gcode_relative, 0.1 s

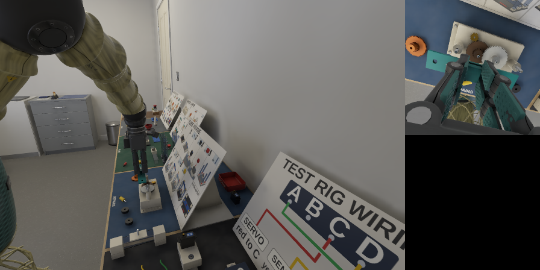R 596 -144 129, 0 -1 -100, -31 -95 1, 21. Camera 356 -850 520, 58 74 -34, 79 -61 1

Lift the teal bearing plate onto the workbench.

G91 G1 X-7.0 Y18.5 Z-4.7 A0.0 B0.0 C0.0 S9.4
